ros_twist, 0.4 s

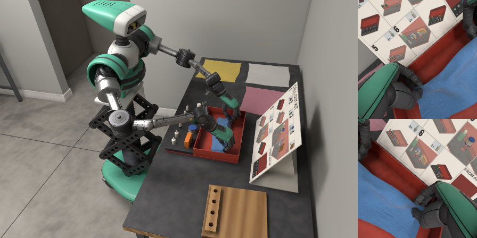R 627 -292 45, -1 9 -100, 99 16 0, 0, tips 17 47 121, 22 61 126, 4 62 124, -12 57 122, -27 58 109. L 629 -101 46, 0 -9 -100, -98 19 -1, 0, tips 17 -48 121, 22 -61 125, 4 -64 124, -12 -59 122, -28 -61 109. Base. Camera 722 -1254 975, -23 74 -63, 96 26 -5

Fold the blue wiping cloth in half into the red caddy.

right_twist: {linear: {x: 0.022, y: 0.001, z: -0.021}, angular: {x: 0.00, y: 0.00, z: 0.00}}
right_gripper: {position: 0.000}
right_thumb: {thumb_x: 0.000, thumb_y: 0.000, thumb_z: 0.000}
right_index: {index_x: 0.000, index_y: 0.000, index_z: 0.000}
right_middle: {middle_x: 0.000, middle_y: 0.000, middle_z: 0.000}
right_ring: {ring_x: 0.000, ring_y: 0.000, ring_z: 0.000}
right_little: {little_x: 0.000, little_y: 0.000, little_z: 0.000}
left_twist: {linear: {x: 0.022, y: -0.001, z: -0.021}, angular: {x: 0.00, y: 0.00, z: 0.00}}
left_gripper: {position: 0.000}
left_thumb: {thumb_x: 0.000, thumb_y: 0.000, thumb_z: 0.000}
left_index: {index_x: 0.000, index_y: 0.000, index_z: 0.000}
left_middle: {middle_x: 0.000, middle_y: 0.000, middle_z: 0.000}
left_ring: {ring_x: 0.000, ring_y: 0.000, ring_z: 0.000}
left_little: {little_x: 0.000, little_y: 0.000, little_z: 0.000}
cmd_vel: {linear: {x: 0.000, y: 0.000}, angular: {z: 0.000}}
